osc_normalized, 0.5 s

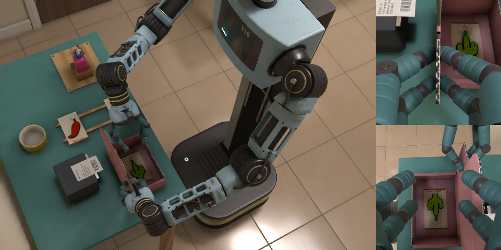R 483 46 254, 4 63 -77, 100 -6 0, 46, tips 19 -31 131, 19 31 131, -19 31 131, -19 -31 131. L 542 127 128, -3 -77 -64, -100 3 0, 0, tips 19 6 129, 19 -6 130, -19 -6 131, -19 6 130. Base. Camera 757 658 1574, -30 -39 -87, -86 51 7

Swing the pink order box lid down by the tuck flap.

[0.572, 0.150, 0.048, 0.117, -0.024, -0.274, 0.17, 0.000, 0.000, 0.000, 0.000, 0.000, 0.000, 0.000, 0.000, 0.000, 0.000, 0.000, 0.000, 0.000, 0.000, 0.000, 0.000, 0.000, 0.000, 1.00, 0.000, 0.005, 0.006, 0.000, 0.000, 0.000, 0.000, 0.001, -0.009, 0.000, 0.000, 0.000, 0.000, 0.000, 0.000]
